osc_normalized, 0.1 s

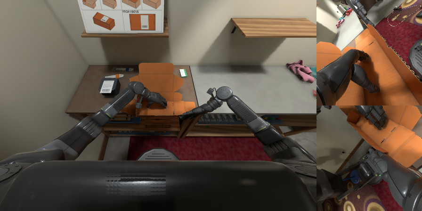R 272 -200 853, -86 32 -40, 51 59 -63, 30, tips 55 104 74, 26 143 97, 4 153 102, -18 145 97, -40 122 87. L 438 10 774, 2 -4 -100, 0 100 -4, 96, tips 14 14 121, 21 -106 124, 4 -107 125, -12 -107 121, -27 -103 103. Base. Head 0 58. Camera 63 -1 1411, 52 0 -86, 0 -100 0

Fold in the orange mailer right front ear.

[0.058, 0.001, 0.012, 0.000, 0.000, 0.000, 0.39, 0.000, 0.000, 0.000, 0.000, 0.000, 0.000, 0.000, 0.000, 0.000, 0.000, 0.000, 0.000, 0.000, 0.000, 0.000, 0.000, 0.000, 0.000, 0.000, 0.000, 0.000, -0.90, 0.000, 0.000, 0.000, 0.000, 0.000, 0.000, 0.000, 0.000, 0.000, 0.000, 0.000, 0.000, 0.000, 0.000, 0.000, 0.000, 0.000, 0.000, 0.000, 0.000]
